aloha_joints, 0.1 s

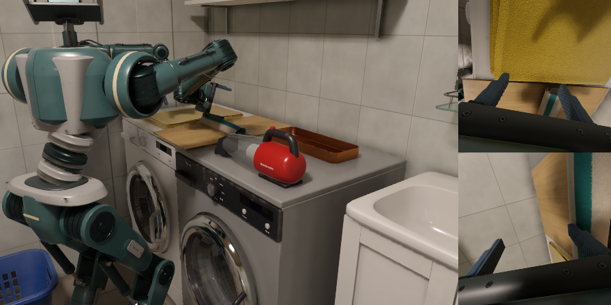R joints 105 19 -125 96 -148 87 32, 626 -175 972, 83 -46 -31, -27 15 -95, 110. L joints 100 17 -98 65 95 -75 109, 617 67 977, 24 -13 -96, 85 -46 27, 85. Torso joints 349. Base. Camera -752 -900 1276, 84 43 -32, 45 -89 0
[1.745, 0.293, -1.703, 1.127, 1.662, -1.311, 1.908, 0.77, 1.825, 0.330, -2.189, 1.670, -2.577, 1.521, 0.556, 1.00, 0.349, 0.000, 0.000, 0.000]

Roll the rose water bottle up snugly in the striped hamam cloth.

[1.743, 0.289, -1.703, 1.120, 1.663, -1.311, 1.905, 0.77, 1.807, 0.324, -2.195, 1.657, -2.586, 1.517, 0.566, 1.00, 0.349, 0.000, 0.000, 0.000]
